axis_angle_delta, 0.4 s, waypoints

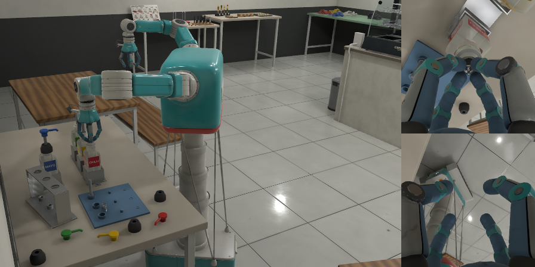R 399 -423 297, -1 0 -100, -93 -36 1, 49, tips 0 -31 123, 31 0 123, 0 31 123, -31 0 123. L 379 331 183, 0 0 -100, 44 -90 -1, 11, tips 0 13 123, 13 0 123, 0 -12 123, -12 0 123. Base. Camera -155 1731 825, 7 -92 -39, -100 -8 2

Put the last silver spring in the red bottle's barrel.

right position: 0.0 0.0 0.0; rotation: -0.78 -0.12 -0.61 0.5; gripper: 4.9; thumb: 0.0 0.0 0.0; index: -0.1 0.0 0.0; middle: 0.0 -0.1 0.0; ring: 0.1 0.0 0.0
left position: -0.8 1.6 1.9; rotation: -0.02 -0.10 0.99 0.5; gripper: 1.9; thumb: 0.0 0.3 0.0; index: 0.4 0.0 0.0; middle: 0.0 -0.5 0.0; ring: -0.4 0.0 0.0
base: 0.0 0.0 0.1
